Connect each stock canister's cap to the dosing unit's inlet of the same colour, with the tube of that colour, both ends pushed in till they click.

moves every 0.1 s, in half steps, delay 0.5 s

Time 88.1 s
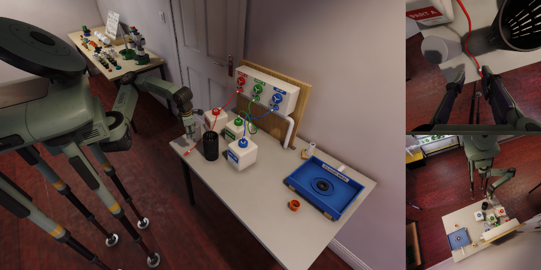C542 R467684453496600507539508408037e396626502

R501526498
R500514500
hold
hold
hold
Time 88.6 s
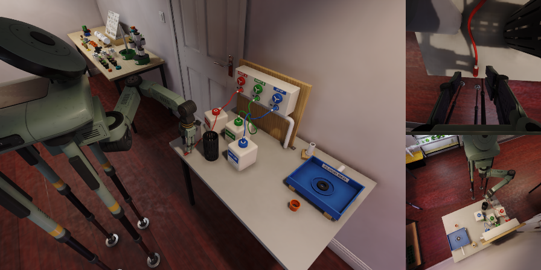C542 R463699450487599501561509421051e399632503

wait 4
R504514499494506494487
R506528500489510490484
R504534501488508492500
R502530501493504496500
R500522500
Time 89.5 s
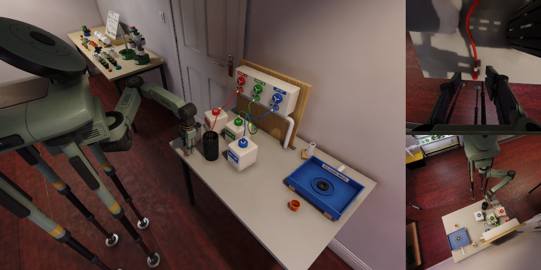C542 R463701450488599502560509421051e399633503

R500514500
R500508500
hold
hold
R500500500500502500465
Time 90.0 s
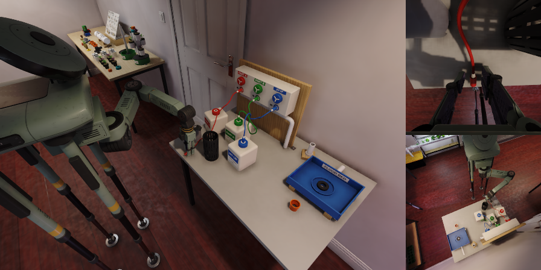C542 R464709450493600495556500417035e394640504

hold
hold
hold
hold
hold
hold
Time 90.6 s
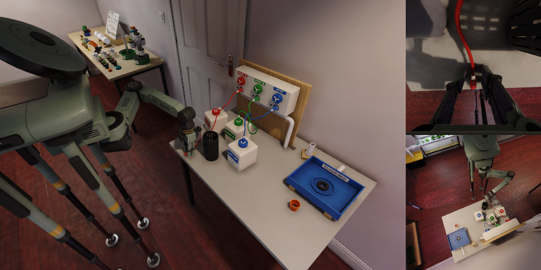C542 R464710450493600495555500417034e394640504

hold
hold
hold
hold
hold
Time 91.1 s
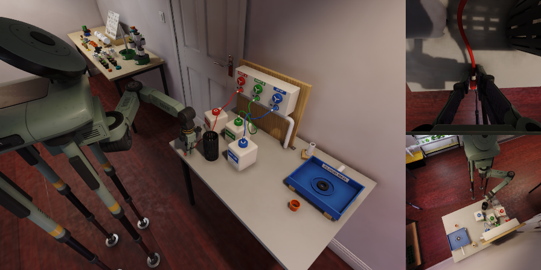C542 R464710450493600495555500417014e394640504

R500476500
R502448501499500497500
R506420506499504491500
R516402516497510482500e463476496
R525392525497518470500e444490496
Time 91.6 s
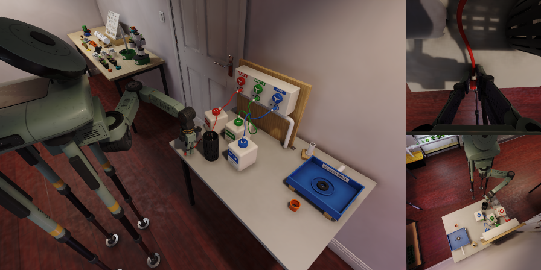C542 R464710450493600495555500417013e394640504

R535388535499522460500e436504496
R540394545501524452500
R545404555507524447500
R551422568512524443500
R558440578516522440500
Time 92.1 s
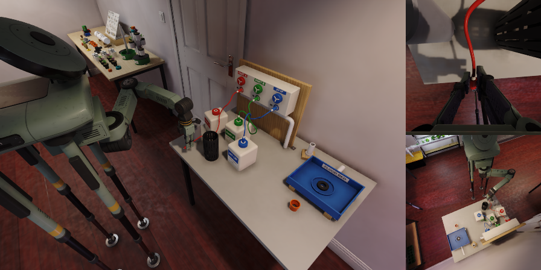C542 R467691452502600494551494414013e386634503

R565458589516520438500
R570468595516518440500
R572472595517518442500
R574472594519516443500
R571478591521514444500
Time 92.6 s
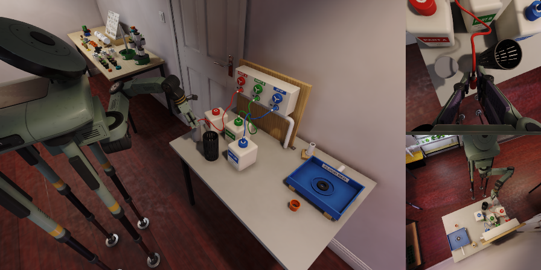C542 R478666466545589494524481405013e370644502

R565490585521510448500
R544510559516506465500
R522526528508502482500
R508526507
R502518501
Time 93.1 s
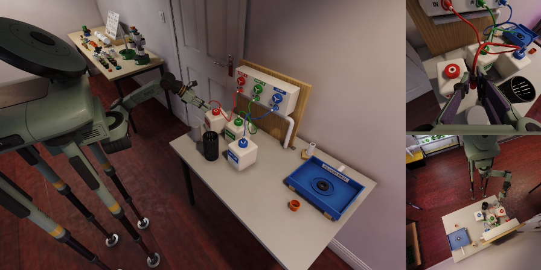C542 R497658490582556493499489401013e368670498

R501510498
hold
hold
hold
hold
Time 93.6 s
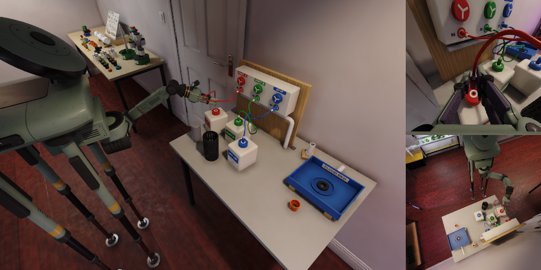C542 R504661500593537494494500400013e369683494

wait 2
R502502501
R503506499
R504510499
R503510499501500498500
R503510499
R503512499
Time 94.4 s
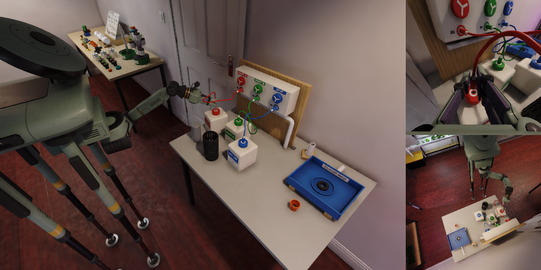C542 R504662500592538494494499400013e369683494

R502512501
R500512500
R500512500
R500512500
R500512500
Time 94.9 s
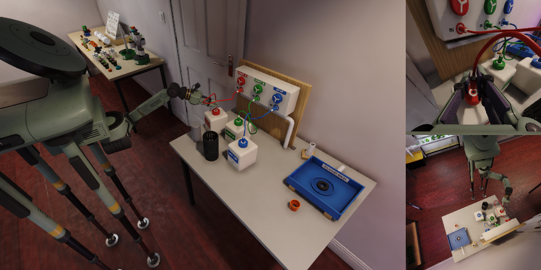C542 R505664500593537494494500400013e370685493

R500512500500498500500
R501516503
R501518503
R504522501501500504500
R504524501500500506500
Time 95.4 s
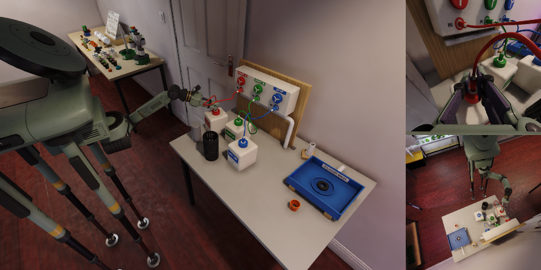C542 R505667500593537494494500400013e369687492

R504528501
R504532501499500508500
R504530501
R506534502501500511500
R506538502
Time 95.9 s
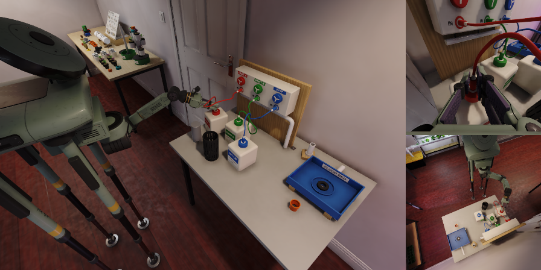C542 R505668500593536495494500400013e369688491

R503504503500500500500
hold
hold
hold
hold
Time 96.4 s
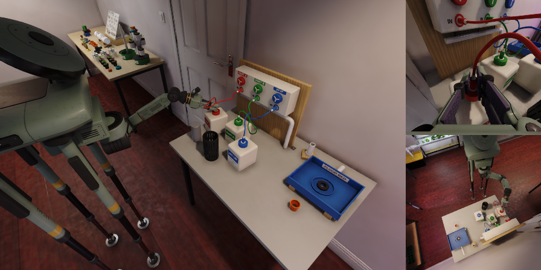C542 R505669500593536495495500400013e369689490

hold
R500500500500500500500
hold
hold
hold
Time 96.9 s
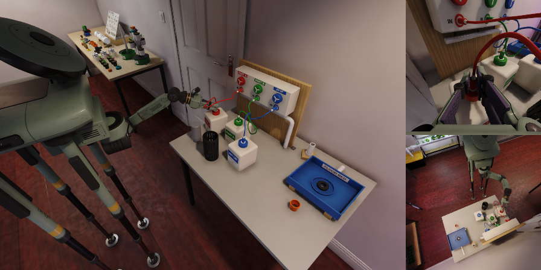C542 R505669500593535495494500400013e369689490

hold
R502500501500500500511
hold
R500502500
hold
R494496500
R479488501
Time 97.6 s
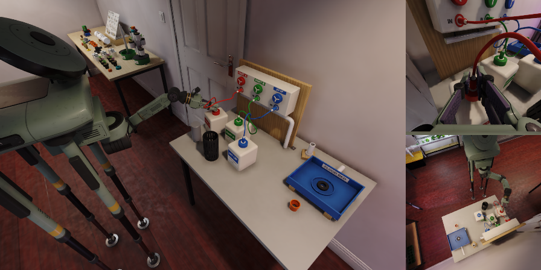C542 R505669500593535495494500400015e369689490

R460478508500500506500
R438470515501500515500
R429468523502500526512
R424470532503500537500
R428474533501500540524
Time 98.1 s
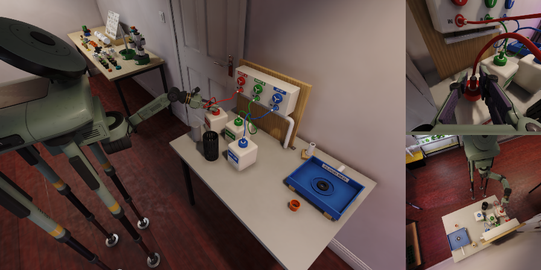C542 R504668500593535495494500400024e367689490

R431476532501500540500
R439480531502500539526
R457486522501500528500
R477492511501500515500
hold
